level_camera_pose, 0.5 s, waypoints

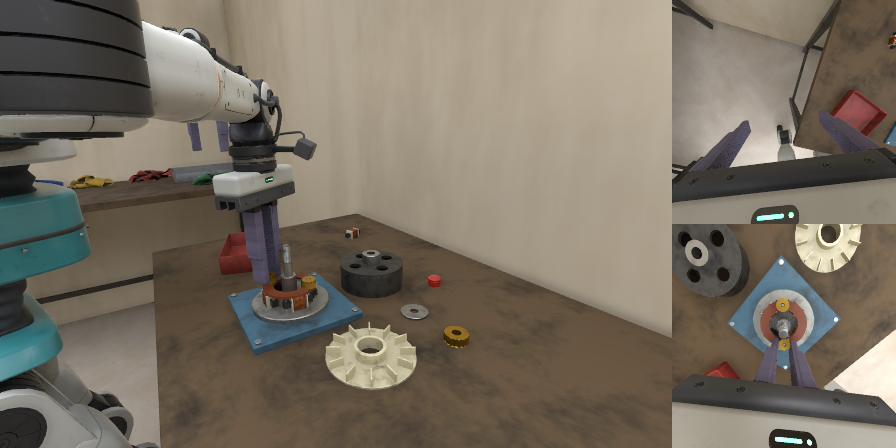R -122 229 508, 0 100 0, -46 0 -89, 20. L -351 53 968, 0 100 0, 78 0 -63, 128. Base. Camera 292, -1 29 96, 100 5 0
R469557377500600500454500411020 L412513492500600500578500437128 B500500500

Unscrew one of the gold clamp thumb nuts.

R469557376500600500548500413030
